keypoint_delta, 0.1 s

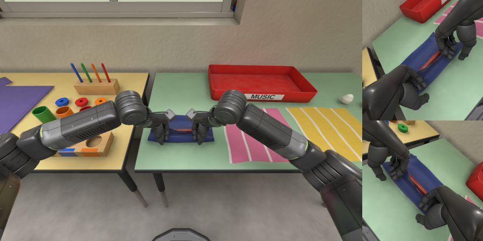R 66 473 333, -9 96 -26, -31 22 93, 14, tips 15 32 125, 21 62 126, 4 61 125, -12 62 121, -28 64 109. L -69 473 332, 10 96 -26, -30 -22 -93, 14, tips 15 -32 124, 21 -62 125, 4 -62 125, -12 -62 121, -27 -64 109. Base. Head 0 40. Camera 511, 0 74 68, 100 0 0

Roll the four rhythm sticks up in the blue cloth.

R500498508499500499502499491t500501500i500500500m501500500r500500500l500500500 L501498508499500500496499492t500500500i500501500m500501500r500500500l500500500
